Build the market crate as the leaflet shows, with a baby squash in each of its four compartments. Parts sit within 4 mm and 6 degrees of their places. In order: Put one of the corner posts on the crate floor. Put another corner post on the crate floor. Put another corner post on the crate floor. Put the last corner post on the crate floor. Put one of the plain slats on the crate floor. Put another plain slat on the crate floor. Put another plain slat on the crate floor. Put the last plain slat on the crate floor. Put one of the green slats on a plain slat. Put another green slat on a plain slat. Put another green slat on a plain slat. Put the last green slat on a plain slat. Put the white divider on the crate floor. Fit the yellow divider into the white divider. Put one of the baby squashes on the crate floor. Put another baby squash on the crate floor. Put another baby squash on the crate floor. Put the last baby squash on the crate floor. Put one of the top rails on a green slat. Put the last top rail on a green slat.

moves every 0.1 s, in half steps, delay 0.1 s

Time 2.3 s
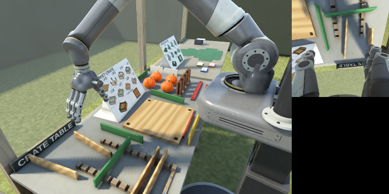C530 R439609419500600500441500419152t500408676i530590678m500590678r470590678e517480411

hold
B497500496
B490500485
B479501469
R505498502 B469501455
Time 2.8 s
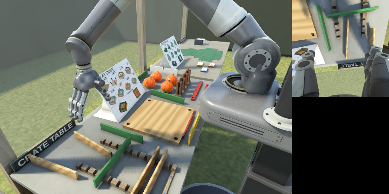C530 R444610424500600500437500422152t500408676i530590678m500590678r470590678e522480412

B462502445
R502498499 B457502437
R501500502 B453503431
B451503429
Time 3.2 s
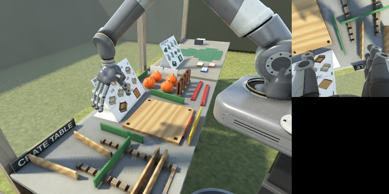C530 R469609441500600500424500435152t500408676i530590678m500590678r470590678e543480414

R503498501 B453503432
B457503438
B462502445
B469502457
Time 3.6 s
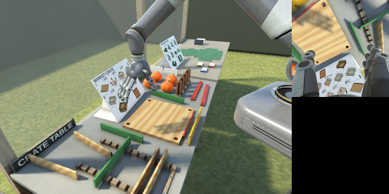C530 R499609452500600500412500452152t500408676i530590678m500590678r470590678e566480412

R496500497 B478501469
B489501484
R495502498 B501500492
B516500483
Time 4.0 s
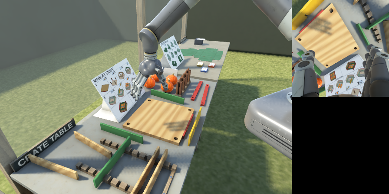C530 R508609454500600500410500457152t500408676i530590678m500590678r470590678e572480410

R500502504 B532500466
B544499450
R503504510 B551498441
B550497442
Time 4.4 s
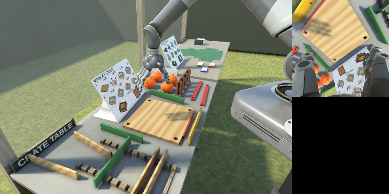C530 R517610487500600500405500470152t500408676i530590678m500590678r470590678e575480434

B544498450
B533499464
B518500481
hold
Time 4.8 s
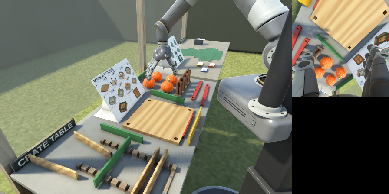C530 R528610513500600499402500481152t500408676i530590678m500590678r470590678e580480453

R498496492
hold
hold
hold
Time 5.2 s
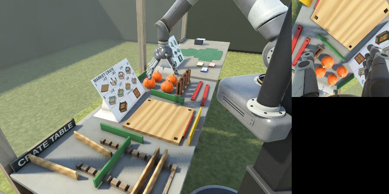C530 R528609512500600500402500481152t500408676i530590678m500590678r470590678e580480453

hold
R503498501t500501500i500499500m500499500r500499500
R511494513t500509500i500491500m500491500r500491500
R525488528500504500500t500512500i500488500m500488500r500488500
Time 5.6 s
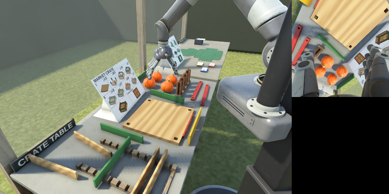C530 R529609513500600500402500480152t500410676i530588679m500588679r470588679e580480453

R550486551501516502500t500511500i500489500m500489500r500489500
R571488572499526503500t500508499i500490499m500490499r500490499
R583494586499532503500t500507499i500489499m500489499r500489499
R589500594499538503500t500507500i500489500m500489500r500489500
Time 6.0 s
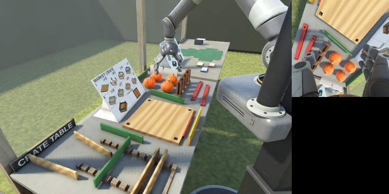C530 R543606528499600500400499498127t500422676i530572678m500572678r470572678e587482458

R588504593500540504500t500507500i500488500m500488500r500488500
R586510589502538504500t500507500i500487500m500487500r500487500
R582522585501536502500t500508500i500488500m500488500r500488500
R573536576501534502500t500508499i500488500m500488500r500488500
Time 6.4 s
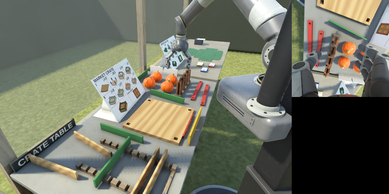C530 R561609548496600500404497528104t500430676i530558678m500558678r470558678e594491468

R556558559503530501500t500509499i500488500m500488500r500488500
R541572542503524501500t500510500i500495500m500495500r500495500
R520568523503512501500t500511500i500495500m500495500r500495500
R506552508503504501500t500512500
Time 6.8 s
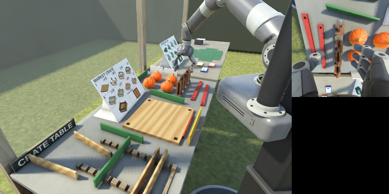C530 R571623558496600501410496544085t500440676i530548678m500548678r470548678e597504475

R498530501t500511500
R499512498t500502500i500497500m500497500r500497500
Rt500510499i500493499m500493499r500493499
R499500498t500502500i500499500m500499500r500499500
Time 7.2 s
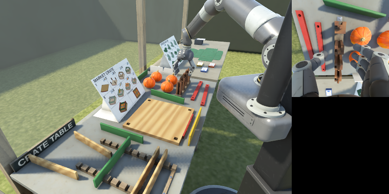C530 R571627559496600502410495544073t500449676i530545678m500545678r470545678e597506476

Rt500511499i500496500m500496500r500496500
Rt500500501i500503500m500503500r500503500
R500502500t500504500i500496500m500496500r500496500
R500512500t500509500i500488500m500488500r500488500
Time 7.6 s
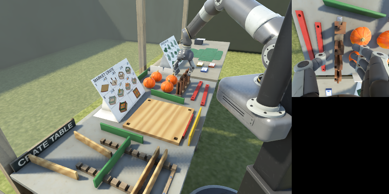C530 R571627558496600502410495544066t500454676i530543678m500543678r470543678e596506476

R502526499t500512500i500488500m500488500r500488500
R502548499t500512500i500488500m500488500r500488500
R502562499t500512500i500488500m500488500r500488500
R502558499t500512500i500489500m500489500r500489500
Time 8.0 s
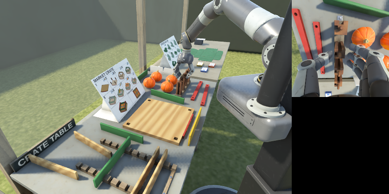C530 R571637558496600502410495544039t500466676i530529678m500529678r470529678e596512479

R500544500t500503500i500499500m500499500r500499500
R500524500t500511496i500496498m500495498r500496498
R500510500t500520492i500492497m500489496r500492497
Rt500526489i500487496m500484495r500487496
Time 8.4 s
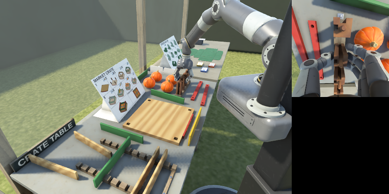C530 R571643558496600502410495544030t500474675i530522677m500527678r470522677e596516480

Rt500523491m500483495
Ri500492498m500476493r500492498
Rt500518493i500495499m500472492r500495499
R502500499t500516494
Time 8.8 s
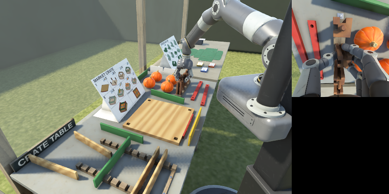C530 R571643558495600502410495544028t500480673i530511674m500532679r470511674e596516480

R502484499t500515495i500499500r500499500
R504464498t500514496m500473493
R508440489502504499500t500513496i500501501m500478494r500501501
R515428472500512500500t500511496i500503501m500479494r500503501
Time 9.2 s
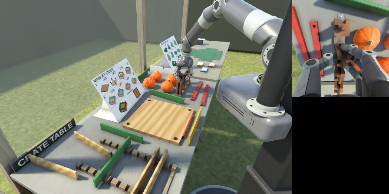C530 R572636557496600503411495545029t500479674i530510674m500531680r470510674e597509478

R530440443500534500500t500509497i500504502m500481495r500504502
R543464414500554500500t500505498i500505502m500483495r500505502
R549482400498564501500t500504499m500483496
R547492397497570499500i500503501m500484496r500503501e484432450
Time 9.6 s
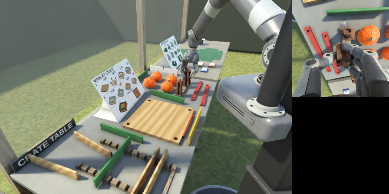C530 R581627541496600505433494574029t500477675i530514676m500530679r470514676e598489468

R536500391497572499500m500481495e472442447
R516500387497570499500
R498500387497572499500m500483495
R478500388497572499500
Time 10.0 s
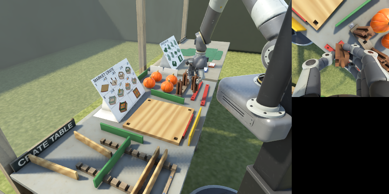C530 R585627516499600506483494598029t500475676i530516676m500528679r470516676e591477455

R460502392497570499500
R448506399499570498500
R448520408499560498500
R453532418497546499500
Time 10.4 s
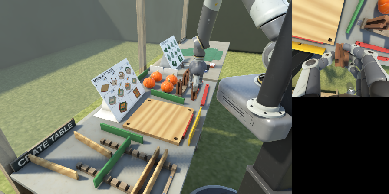C530 R576629493502600505534494594029t500475676i530516676m500528679r470516676e578473443

R470542448498526501500
R488542481500508500500
R500528496
R499512498
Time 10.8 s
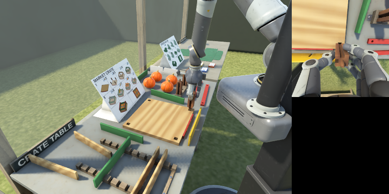C530 R572637486503600504545495589029t500475676i530516676m500528679r470516676e572477444

hold
R500500500
hold
hold
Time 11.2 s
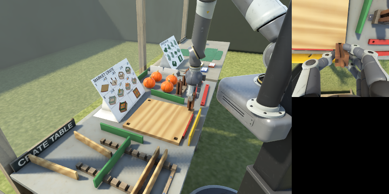C530 R572637486503600505544495589029t500475676i530516676m500528679r470516676e572477445

R498508501
R497520504503500501500
R497526504
R501526502502500499500t500507498m500486496
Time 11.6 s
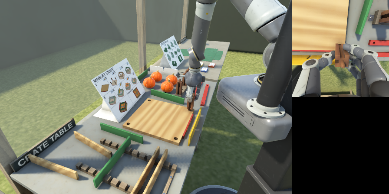C530 R571640487502600506545494589029t500475676i530516676m500528679r470516676e572479447

R502524499t500508497m500485495
R497516499m500484495
hold
Rt500509498i500499500m500481495r500499500
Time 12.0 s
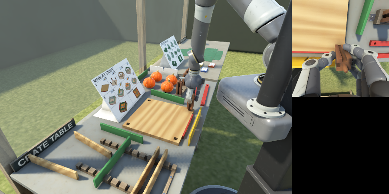C530 R571643487503600506544493589029t500476675i530516676m500528679r470516676e571481448

Rt500512496i500498499m500480494r500498499
Ri500497499r500497499
R499504498i500498499r500498499
R500490500t500511497
R500476500
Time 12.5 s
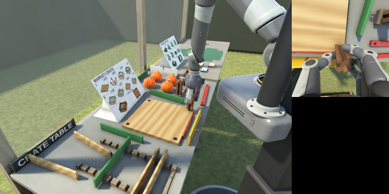C530 R571642487503600506544493589029t500476675i530513675m500528679r470513675e572480448

R500478500
R503488501
hold
Rt500511497i500501501m500481495r500501501
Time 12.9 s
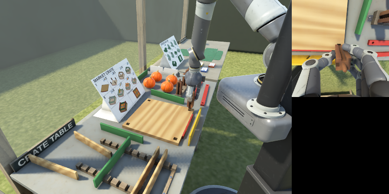C530 R571639487503600506544493589029t500475676i530513675m500528679r470513675e572478445

Rt500510497
Rm500482495
R499500498t500509497i500501500m500485495r500501500
R498508496506498499500t500508497i500501500r500501500
R498516496513498498500t500508498m500486496
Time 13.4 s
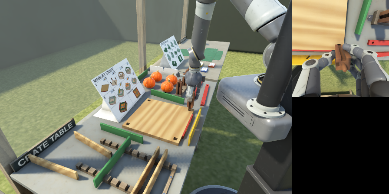C530 R571639487503600507544493589029t500475676i530515676m500528679r470515676e571479445

R498522496509498500500t500507498i500502500m500484495r500502500
R499524498504498500500t500509497i500501500r500501500
R503524501
R500522500t500511497i500499500m500483495r500499500
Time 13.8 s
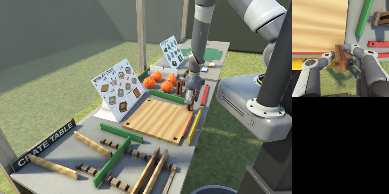C530 R571644487503599512543488590029t500474676i530516676m500527679r470516676e571482449

R498514501
hold
Ri500499500
R501502502
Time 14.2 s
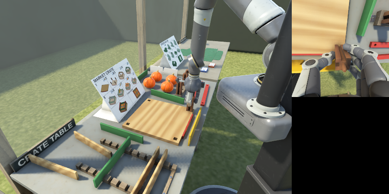C530 R571647486503599512543487589029t500474676i530515676m500527679r470515676e571483450

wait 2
Rt500505499m500492498
R501496502t500501500m500499500
R501480502t500498500i500502500m500501500r500502500
R500462500t500497500i500504500m500502500r500503500
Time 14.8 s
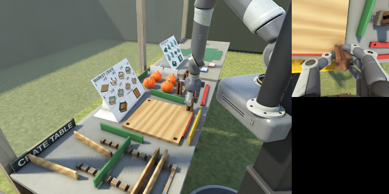C530 R571645487503599512543488589032t500473676i530515676m500529679r470515676e571482449

R500444500t500496499i500505500m500503499r500505500
R498430501t500492499i500512501m500507499r500512501
R495418522500492500500t500485500i500520502m500514499r500520502
R493416546497480499500t500484500i500522502m500514500r500522502
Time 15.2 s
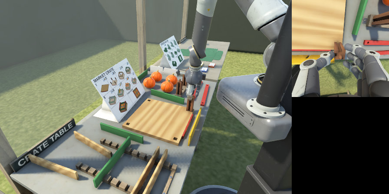C530 R571630489502599513541487590046t500466676i530526677m500535679r470526677e573472438

R492442566495456498500t500488500i500517501m500509500r500517501
R491474578495432498500
R490492583497422499500
R491498582497422499500t500499500i500502500
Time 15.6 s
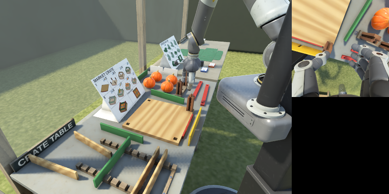C530 R568621505498599510496490599066t500455676i530542678m500544679r470543678e581471443

R491500580497424499500
R488500580497424499500e530534557
R488500580497424499500
R489500581498424496500
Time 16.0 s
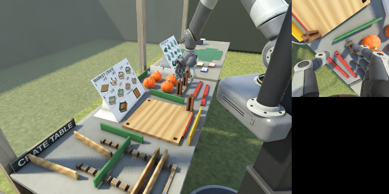C530 R565621522495600505441493580066t500454676i530543678m500544679r470543678e588479456

R491504585499426498500
R490510583499436498500
R492524560500462500500
R494532532502486499500
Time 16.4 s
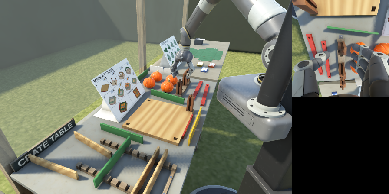C530 R563624539496600501411496546066t500454676i530543678m500544679r470543678e592491467

R497524513
R496510502503500501500
hold
hold
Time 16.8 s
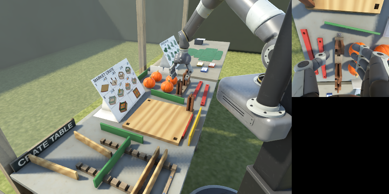C530 R562627541496600502411495545066t500454676i530543678m500544679r470543678e591494469

hold
hold
R502512499t500509500i500492500m500491499r500492500
R504528498t500512500i500488500m500488499r500488500
R502548499t500512500i500488500m500488500r500488500
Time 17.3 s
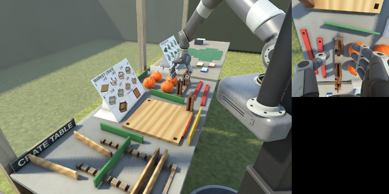C530 R563629540496600502411495545060t500457676i530540678m500540678r470540678e591495470

R500562500t500512500i500488500m500488500r500488500
R500558500t500512500i500488500m500488500r500488500
R500542500t500502500i500499500m500499500r500499500
R502522499t500508498i500496499m500496499r500496499
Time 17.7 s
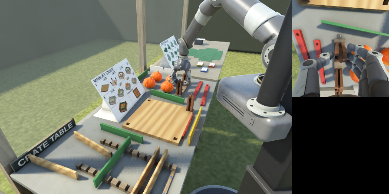C530 R563641541496600502411495545033t500471676i530526678m500527678r470525678e590503473

R502508499t500517493i500493497m500491497r500493497
Rt500528488i500485495m500484495r500485495
R500502500t500526489i500487496m500483495r500487496
Rt500522491m500478494
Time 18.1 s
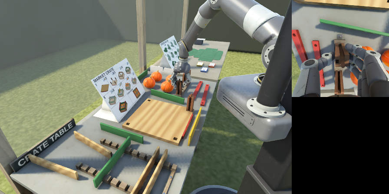C530 R563643541495600503411495545029t500479673i530517675m500531678r470517675e590504474

Ri500497500m500472491r500496499
R502498499t500518493i500500501m500469490r500497500
R502482499t500517494i500501502m500469491
R501458497t500516494m500470491r500500501
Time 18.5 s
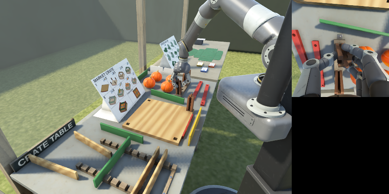C530 R563643540495600503411495545028t500481673i530512674m500533679r470510673e590503473

R497432484499504498500t500513495i500499500m500477494r500501501
R491416464497514499500t500511496i500499500m500479495r500503501
R485426434498536501500t500509497i500501500m500480495r500503501
R479448408500558500500t500507498i500502500m500481495r500504501
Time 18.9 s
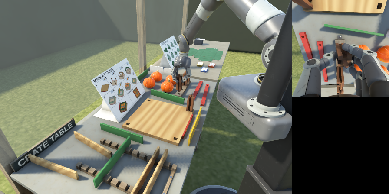C530 R562628535495600503415495553029t500480674i530512675m500533679r470511674e589488464

R476468401499570498500t500506498i500503500m500482495
R477480404497574499500t500505498i500503501r500503501
R480488410497576499500t500505498i500503501m500480494
R483492410499578498500t500506498i500501501m500480494r500502501e446468431
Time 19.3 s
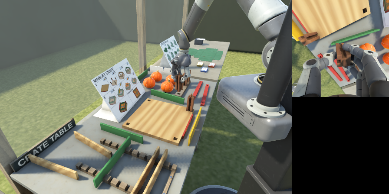C530 R557621513497600504454495589029t500478675i530515675m500531679r470515675e580476449

R482494409500576500500t500509497i500499500r500501500e447474428
R479496408500576500500t500511496r500499500e452478430
R480498410497576499500t500512496i500498499m500481495e455484431
R481498411497576499500
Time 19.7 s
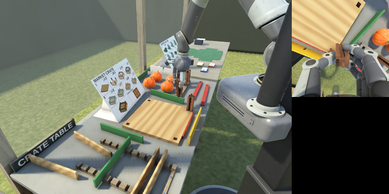C530 R553620493500600505512495599029t500477675i530515676m500529679r470516676e569470433

R480500410499576498500
R479500408500574500500
R479500408500576500500
R482500409499576498500t500510497i500501501
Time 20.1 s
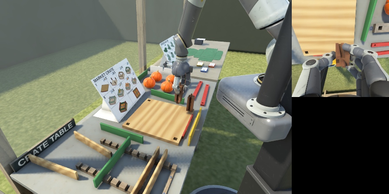C530 R549620473502600504565495576029t500477675i530514675m500529679r470515676e561468416

R480502410499576498500
R480506410500576500500
R481508411500576500500t500510497m500482495r500501501
R483510410498576501500t500509497m500484495
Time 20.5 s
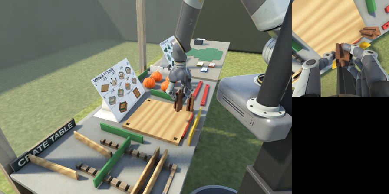C530 R545621452505600502596495526029t500476676i530515676m500529679r470515676e556468398

R482514409498574501500
R482520409500572500500t500508498m500485496r500501500
R481536411500560500500
R483550421500544500500i500501500
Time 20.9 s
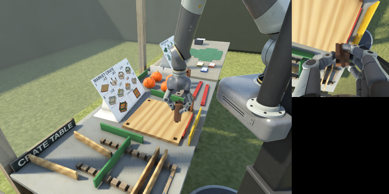C530 R541625432504600499596496471030t500476676i530515676m500529679r470516676e551472383

R490554452498524501500t500508498m500484495r500501500
R497548481498508501500m500485495
R501530497t500507498
R500512500
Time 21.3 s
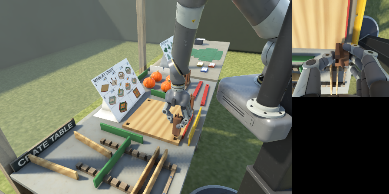C530 R539636423504600499590495456030t500475676i530515676m500528679r470517676e545478382

hold
hold
hold
hold
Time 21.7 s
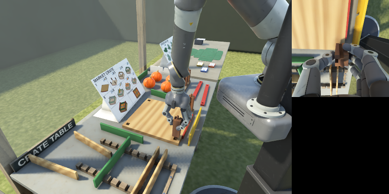C530 R539637423504600498590496456030t500475676i530515676m500528679r470517676e545478383

R496510497500504500500
R494520496499506498500
R496526500499504498500
R498526501500502500500
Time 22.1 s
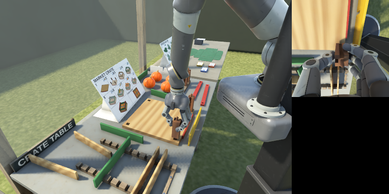C530 R538640422505600498588495454030t500475676i530515676m500528679r470517676e542482383

R501518502
R501508502
hold
Ri500502501m500486496
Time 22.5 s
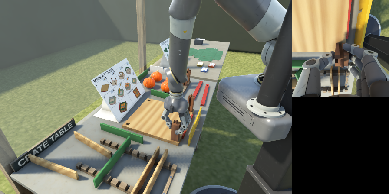C530 R538643422505600498588495453030t500475676i530515676m500528679r470517676e540484385

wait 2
Rt500504499i500500499m500493498
R500496500t500501500i500499499m500499500
R500480500t500498500i500501500m500501500r500502500
R502462499t500497500i500503500m500502500r500503500
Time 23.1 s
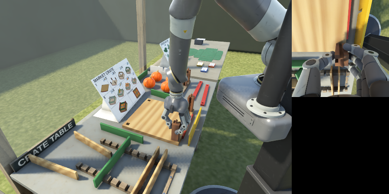C530 R538642422505600498588495453032t500474677i530516676m500530679r470517676e542482384

R503442501t500496499i500504500m500503499r500505500
R510432511t500492500i500511501m500507500r500510501
R536442542500502500500t500485499i500519501m500514499r500519501
R562460576500504500500t500481500i500524502m500518500r500523502
